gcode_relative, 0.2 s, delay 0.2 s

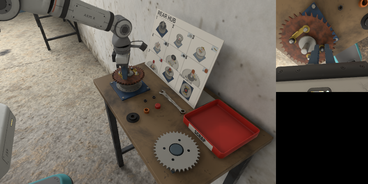R 680 100 98, -1 0 -100, -41 -91 0, 14. Base. Camera 498 -594 605, 25 72 -65, 93 -36 -4

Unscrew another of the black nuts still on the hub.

G91 G1 X-2.8 Y-0.4 Z-0.4 A-0.4 B-0.3 C-25.6 S28.6
